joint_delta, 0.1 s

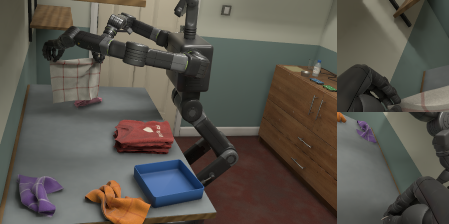R joints 106 41 -86 114 83 -54 29, 452 -21 261, 10 14 -98, 61 77 17, 0, tips 15 42 126, 20 52 126, 4 51 126, -13 48 122, -28 49 109. L joints 105 19 -99 55 129 -41 -33, 675 9 262, 19 -27 -94, -53 78 -33, 0, tips 16 -42 122, 21 -57 124, 4 -57 124, -12 -54 121, -28 -56 109. Torso joints 275. Base. Camera 586 1742 784, -26 -88 -40, -96 23 13

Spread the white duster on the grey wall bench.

R501500500499500499501501t502524491i500485494m501492496r500499500l500500500 L498502503503499504496499t501490496i500508497m500502499r500500500l500500500 B500500500
